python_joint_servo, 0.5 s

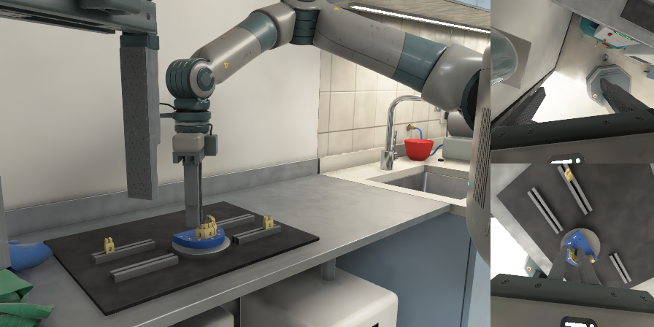R joints 116 12 -122 97 -65 64 53, 591 -21 82, 0 0 -100, 31 -95 0, 23. L joints -5 127 12 118 125 -78 30, 430 436 254, 0 0 -100, 0 -100 0, 128. Torso joints 691. Base. Camera 233 643 336, 35 -92 -19, -93 -36 0
right.servo_j([2.030, 0.214, -2.131, 1.685, -1.131, 1.112, 0.922])
right.gripper.move(0.023)
left.servo_j([-0.084, 2.211, 0.215, 2.065, 2.186, -1.364, 0.528])
left.gripper.move(0.128)
torso.move(0.691)
base.move(0.000, 0.000, 0.000)

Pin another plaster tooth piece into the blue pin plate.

right.servo_j([1.878, 0.051, -2.007, 1.193, -1.124, 1.313, 0.217])
